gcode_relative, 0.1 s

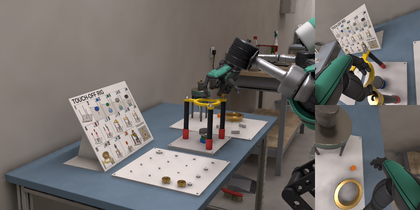R 562 -452 124, -27 18 -95, 78 -53 -32, 96, tips 15 -25 116, 21 119 116, 4 120 117, -12 120 114, -28 115 94. L 511 -57 217, 0 1 -100, -79 -62 -1, 31, tips 10 -29 122, 24 -75 126, 6 -75 125, -10 -40 66, -22 -39 59. Base. Camera -87 1592 587, 46 -86 -24, -88 -47 1

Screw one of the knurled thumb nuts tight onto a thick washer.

T2 G91 G1 X-1.4 Y-2.8 Z-0.1 A0.0 B-0.1 C0.3 S34.5
T2 M100 (thumb) 1.8 1.8 0.3
